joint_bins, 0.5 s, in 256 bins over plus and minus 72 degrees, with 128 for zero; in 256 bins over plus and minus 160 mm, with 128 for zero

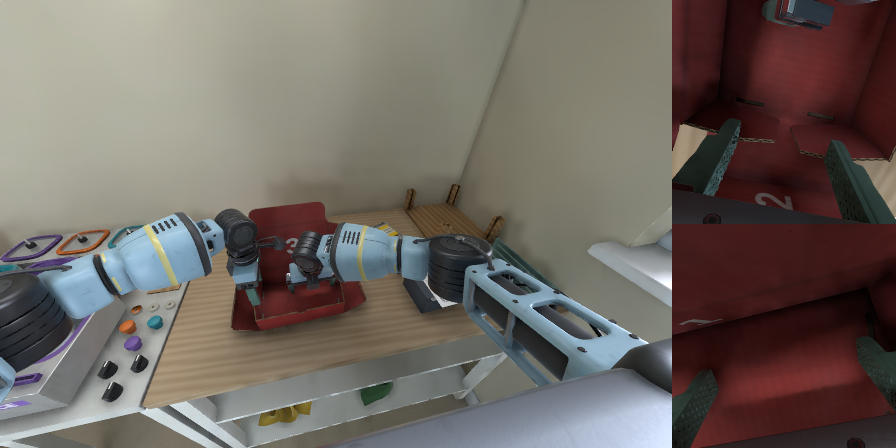R joints 81 10 -94 69 62 -71 64, 542 -28 877, 25 1 -97, 2 -100 0, 110. L joints 87 23 -90 78 81 -84 -34, 512 122 940, -1 0 -100, -100 -2 1, 68. Torso joints 512. Base. Camera 101 -17 1451, 78 -15 -61, -19 -98 0

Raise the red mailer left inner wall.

128 128 128 128 128 128 128 255 128 128 128 129 127 128 129 141 128 128 128 128
